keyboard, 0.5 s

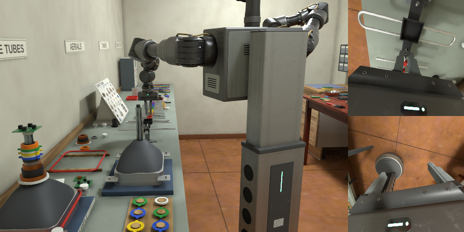R 517 204 1732, 0 100 0, 88 -1 47, 110. L -152 386 1737, 0 100 -1, -100 0 0, 12. Base. Camera 516, 0 23 97, 100 2 0

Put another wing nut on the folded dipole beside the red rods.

L> d1 f11 w1 x12
